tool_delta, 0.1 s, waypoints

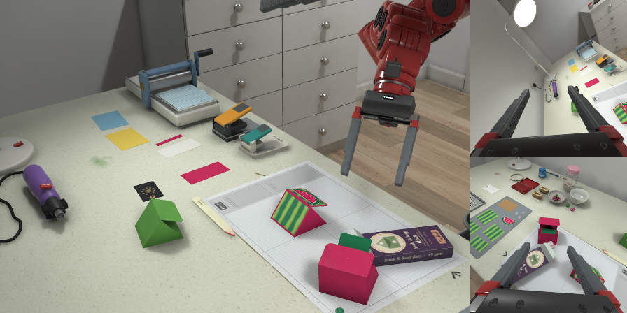R 204 488 816, -31 70 -64, -90 0 44, 78. L 4 171 766, -68 36 64, 71 54 45, 80. Camera 637, -2 48 88, 100 4 0

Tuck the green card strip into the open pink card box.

done
